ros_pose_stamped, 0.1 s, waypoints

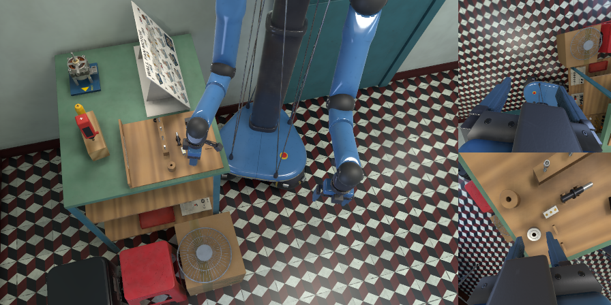R 475 -291 62, 1 -11 -99, -99 -10 0, 47. L 595 231 130, 0 0 -100, 0 -100 0, 94. Base. Camera 1103 -108 1356, -46 -3 -89, -15 99 4
right_pose: {position: {x: 0.4745, y: -0.2914, z: 0.0621}, orientation: {x: 0.741, y: -0.670, z: 0.039, w: 0.036}}
right_gripper: {position: 0.0470}
left_pose: {position: {x: 0.5946, y: 0.2313, z: 0.1298}, orientation: {x: -1.000, y: 0.000, z: 0.000, w: 0.000}}
left_gripper: {position: 0.0940}
base: {forward: 0.0000, left: 0.0000, turn_left: 0.000}

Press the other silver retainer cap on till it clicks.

right_pose: {position: {x: 0.4758, y: -0.2924, z: 0.0408}, orientation: {x: 0.741, y: -0.670, z: 0.039, w: 0.036}}
left_pose: {position: {x: 0.5944, y: 0.2312, z: 0.1289}, orientation: {x: -1.000, y: 0.000, z: 0.000, w: 0.000}}
base: {forward: 0.0001, left: 0.0001, turn_left: 0.000}
